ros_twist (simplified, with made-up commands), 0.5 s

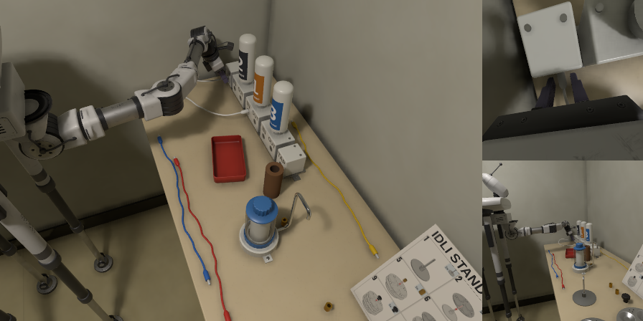R 885 340 45, 39 -1 -92, 0 -100 1, 30. Base. Camera 487 -820 968, 25 59 -77, 93 -37 2

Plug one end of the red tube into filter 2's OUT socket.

twist: {linear: {x: -0.034, y: -0.013, z: 0.052}, angular: {x: 0.00, y: 0.00, z: 0.05}}
gripper: {position: 0.030}
cmd_vel: {linear: {x: 0.000, y: 0.000}, angular: {z: 0.000}}
